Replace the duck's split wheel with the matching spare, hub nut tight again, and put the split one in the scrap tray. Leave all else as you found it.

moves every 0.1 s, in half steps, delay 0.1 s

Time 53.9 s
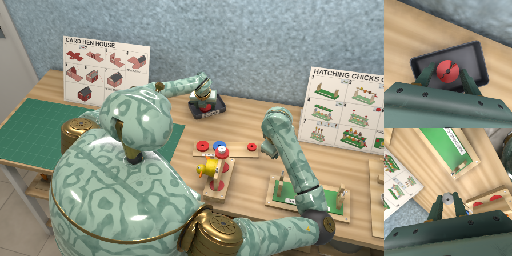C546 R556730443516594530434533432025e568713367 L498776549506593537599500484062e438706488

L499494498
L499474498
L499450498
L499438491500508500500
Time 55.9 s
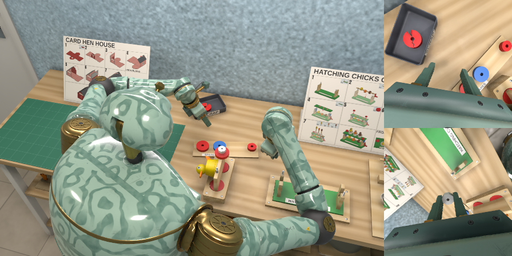C546 R556730443516594530434533432025e568713367 L497761513536592515539500408062e405699495

L496498450500538500500
L496498450500538500500
L496498450500538500500
L496496450500538500500
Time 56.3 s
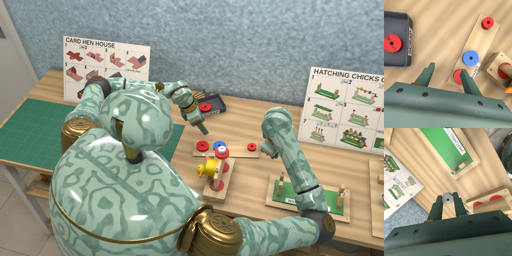C546 R556730443516594530434533432025e568713367 L496761502539592505511500401062e403698495

L497496452500536500500
L498500461500530500500
L498502471500522500500
L497506485498512501500
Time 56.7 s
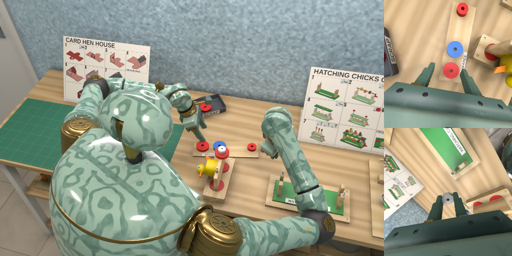C546 R556730443516594530434533432025e568713367 L496761493539592496488501401062e402698495

L498510494
L501510497
L500506500
hold
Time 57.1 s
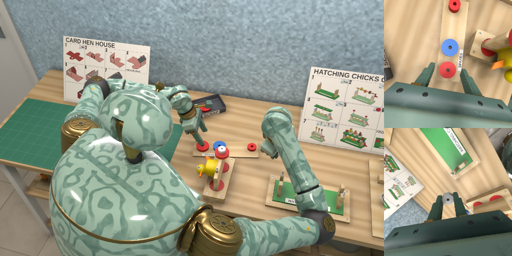C546 R556730443516594530434533432025e568713367 L496763491538592493483500402062e403699495

hold
hold
L498520497501500502500
L497540495500500504500
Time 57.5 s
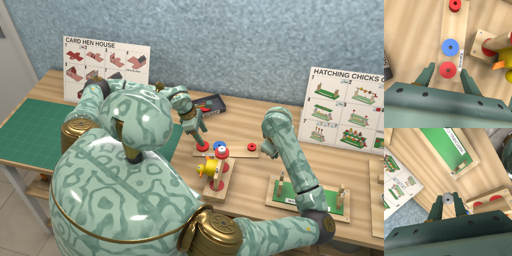C546 R556730443516594530434533432025e568713367 L495765491538592493483500402062e403700495

L498542494501500504500
L499534496
L499530498
L498524501
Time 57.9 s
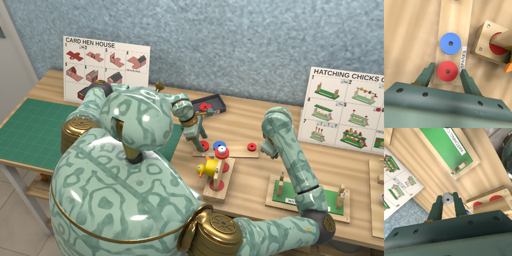C546 R556730443516594530434533432025e568713367 L495773490536593494483500402062e405703494

L497514499
L499504498
hold
L500500500500500500460
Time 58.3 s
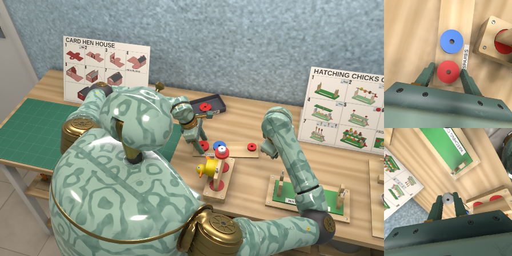C546 R556730443516594530434533432025e568713367 L495775490536593494483500402062e405704493

L500500500500500500460
L499500498500500500460
L499500498500500500490
L500500500500500500490
L500500500500500500490
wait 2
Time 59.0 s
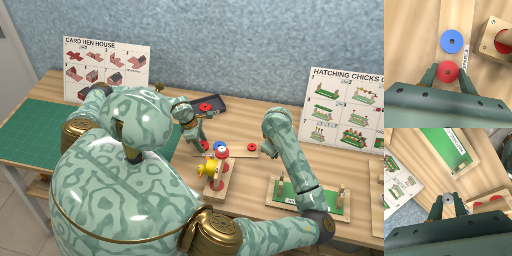C546 R556730443516594530434533432025e568713367 L495775490536593494483500402050e405704493

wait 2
L500476500
L501448497
L501422494
L500404493499500498500
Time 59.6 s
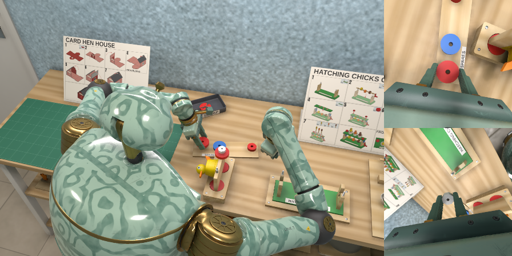C546 R556730443516594530434533432025e568713367 L495765490536593494483500401050e404700495

L502394492499498496500
L504394488499498496500
L509398473498498497500
L512410456498494497500e509460506
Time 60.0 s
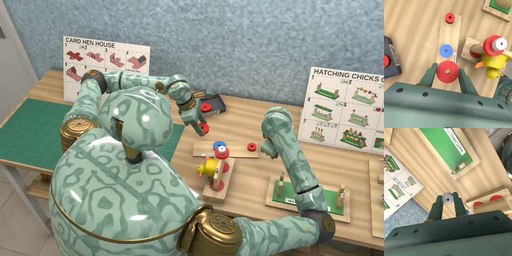C546 R556730443516594530434533432025e568713367 L496743487539592494484500401050e402691496

L517438431499486498500
L521466410499478503500
L524488401499476503500
L526498397499476503500
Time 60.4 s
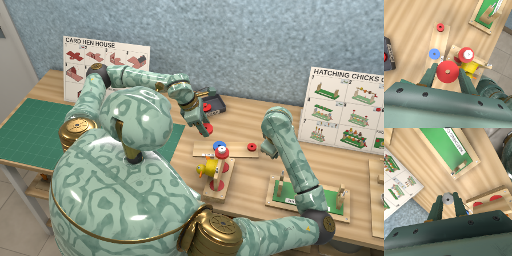C546 R556730443516594530434533432025e568713367 L500734470539592500499500400050e412687497

L526502397499476503500
L525504398499478503500
L522506402499478503500
L519510411498480504500
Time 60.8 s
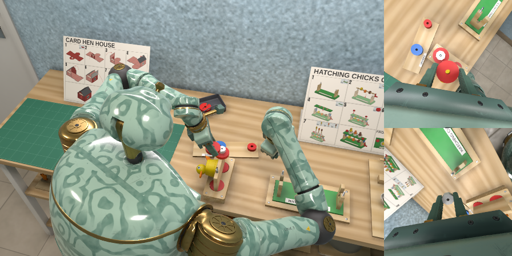C546 R556730443516594530434533432025e568713367 L506735448537593506516500401050e433687494

L513522444498488501500
L506532477
L500522496
L497506499500500500500
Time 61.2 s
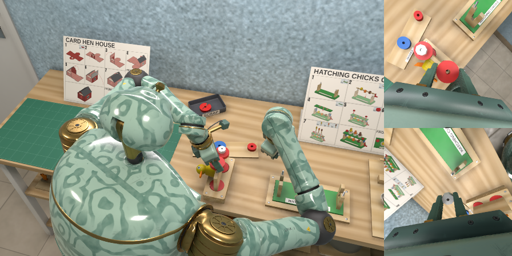C546 R556730443516594530434533432025e568713367 L508740440536593508521500402050e440690491

hold
hold
L500510500
L500522500
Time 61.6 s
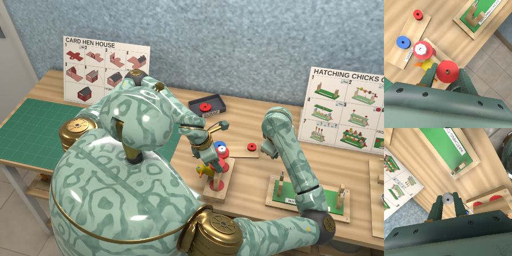C546 R556730443516594530434533432025e568713367 L508741440535593508521500402050e440690491

L500526500
L500522500500500500500
L500520500
L500520500
